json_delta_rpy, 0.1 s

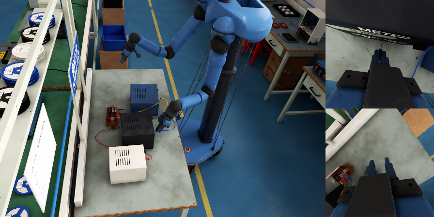R 639 -130 269, 34 -19 -92, -49 -87 0, 30. L 430 387 66, 39 1 -92, 3 -100 0, 8. Base. Camera 690 1509 1352, -17 -71 -69, -98 15 9

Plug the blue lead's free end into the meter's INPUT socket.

{"left": {"position": {"x": 0.9, "y": -7.2, "z": -2.1}, "grip": 0.00}}
